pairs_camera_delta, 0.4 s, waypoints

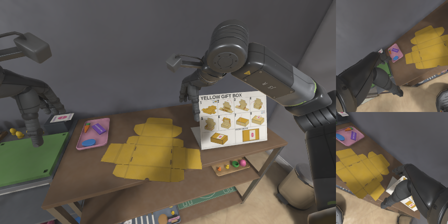R 70 -16 446, 0 83 56, -27 -54 80, 96, tips 15 -12 123, 21 106 124, 4 106 125, -13 107 122, -28 104 102. L -275 26 314, 0 83 56, 27 54 -80, 96, tips 15 12 123, 21 -106 124, 4 -106 125, -13 -107 122, -28 -104 102. Base. Head -16 32. Camera 1419, 1 -83 -56

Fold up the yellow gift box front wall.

R: position x=+5 y=+0 z=+1 rotation rx=-0.1 ry=+0.0 rz=+0.2 | L: position x=+5 y=-2 z=+0 rotation rx=+0.0 ry=+0.0 rz=+0.2 | base forward=+0 left=+0 turn_left=+0.0
